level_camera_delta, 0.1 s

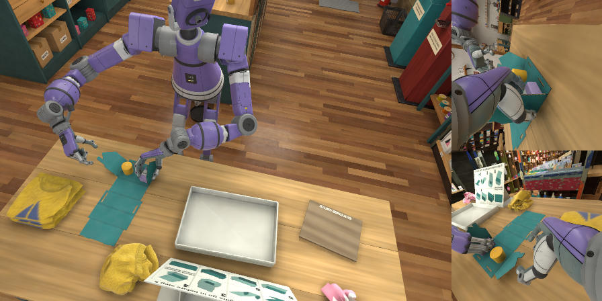R -457 942 720, 67 74 9, 7 6 -100, 42, tips 15 8 118, 15 86 118, 6 43 74, -10 40 66. L -248 1021 685, -21 76 -61, 95 0 -32, 41, tips 16 -20 124, 20 -76 125, 4 -76 125, -12 -70 122. Base. Camera 1042, 6 77 63, 100 -8 0

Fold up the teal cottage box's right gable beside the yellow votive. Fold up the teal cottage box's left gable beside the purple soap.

R495511504506509490499t500500500i500499500m500501501r500500500 L501494502491500502485t501473492i500521495m501511497r500500500 B500500500
